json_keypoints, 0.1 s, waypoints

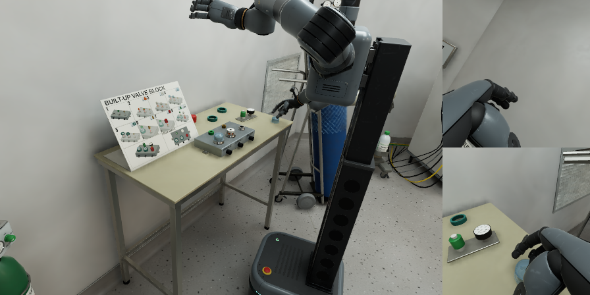R 308 -387 913, 53 34 -77, 43 -90 -10, 42, tips 17 6 124, 27 86 125, 6 44 75, -13 40 66. L 493 166 1440, 74 -64 -21, -67 -67 -33, 96, tips 17 13 122, 29 -106 123, 6 -107 125, -18 -107 121. Base. Camera 30 1163 1493, 32 -82 -47, -92 -39 5
{"right": {"points": [244.4, -428.2, 1005.9, 295.0, -359.1, 916.2, 321.6, -415.1, 909.7], "thumb": [16.6, 6.1, 123.7], "index": [27.1, 86.0, 125.2], "middle": [5.6, 43.9, 74.8], "ring": [-13.1, 40.0, 66.4]}, "left": {"points": [404.6, 242.3, 1465.1, 454.6, 127.0, 1420.7, 532.3, 204.4, 1458.4], "thumb": [16.9, 12.6, 122.0], "index": [29.1, -106.0, 123.5], "middle": [5.6, -106.9, 124.6], "ring": [-18.0, -107.0, 121.0]}, "base": [0.0, 0.0, 0.000]}

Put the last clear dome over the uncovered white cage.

{"right": {"points": [235.2, -459.9, 994.1, 284.3, -389.3, 904.5, 312.5, -445.9, 897.9], "thumb": [16.7, 6.2, 123.8], "index": [26.8, 85.4, 125.2], "middle": [5.6, 43.4, 75.0], "ring": [-13.3, 40.2, 65.8]}, "left": {"points": [404.8, 242.0, 1464.2, 454.8, 126.7, 1419.9, 532.5, 204.2, 1457.6]}, "base": [-0.2, 0.0, 0.000]}
